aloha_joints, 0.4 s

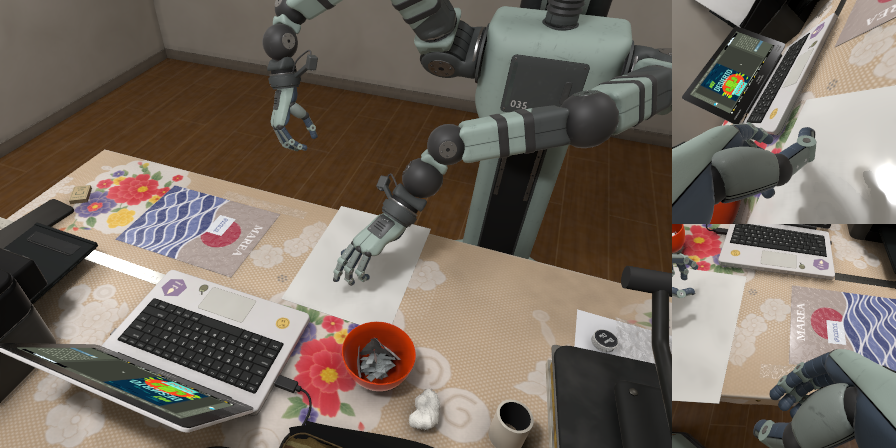R joints 146 15 -71 110 -64 -31 12, 342 -436 148, -18 59 -79, 79 -39 -47, 20, tips 13 23 105, 18 56 105, 3 55 105, -10 56 102. L joints 97 -23 71 55 46 20 -39, 549 -230 34, 15 -8 -99, -88 45 -17, 24, tips 55 -52 85, 15 -102 95, 3 -75 106, -11 -52 95. Torso joints 606. Camera 1140 -26 696, -69 -30 -66, -39 92 -1
[1.686, -0.397, 1.234, 0.959, 0.810, 0.350, -0.681, 0.30, 0.055, -0.052, 0.085, 0.015, -0.102, 0.095, 0.003, -0.075, 0.106, -0.011, -0.052, 0.095, 2.540, 0.263, -1.248, 1.917, -1.121, -0.535, 0.208, 0.25, 0.013, 0.023, 0.105, 0.018, 0.056, 0.105, 0.003, 0.055, 0.105, -0.010, 0.056, 0.102, 0.606]

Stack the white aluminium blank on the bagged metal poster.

[1.686, -0.397, 1.234, 0.959, 0.810, 0.350, -0.681, 0.30, 0.048, -0.087, 0.061, 0.023, -0.120, 0.082, 0.003, -0.129, 0.086, -0.015, -0.121, 0.082, 2.539, 0.263, -1.248, 1.917, -1.121, -0.535, 0.208, 0.25, 0.013, 0.023, 0.105, 0.018, 0.056, 0.105, 0.003, 0.055, 0.105, -0.010, 0.056, 0.102, 0.606]
